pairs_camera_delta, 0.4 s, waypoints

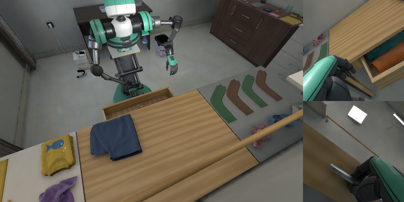R -122 -17 1303, 38 91 -16, 18 -24 -95, 0, tips 14 43 122, 21 49 122, 5 49 121, -12 48 120, -27 53 108. L 155 -256 1241, -7 68 73, -41 -68 60, 56, tips 15 -11 124, 21 -82 126, 4 -82 125, -12 -82 122, -28 -85 109. Base. Camera 1738, 1 -61 -80

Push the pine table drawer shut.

R: position x=+6 y=+3 z=-8 rotation rx=+0.4 ry=-0.1 rz=-0.2 thumb thumb_x=+6 thumb_y=+27 thumb_z=-15 index index_x=-1 index_y=-9 index_z=-5 middle middle_x=+0 middle_y=-1 middle_z=+0 ring ring_x=+0 ring_y=+0 ring_z=+0 little little_x=+0 little_y=-1 little_z=+0 | L: position x=+0 y=+1 z=+0 rotation rx=+0.6 ry=-0.5 rz=+0.4 grip=+1 thumb thumb_x=+0 thumb_y=+1 thumb_z=+0 index index_x=+0 index_y=+1 index_z=+0 middle middle_x=+0 middle_y=-1 middle_z=+1 ring ring_x=+0 ring_y=-1 ring_z=+1 little little_x=+0 little_y=+0 little_z=+0 | base forward=+7 left=+1 turn_left=+0.0
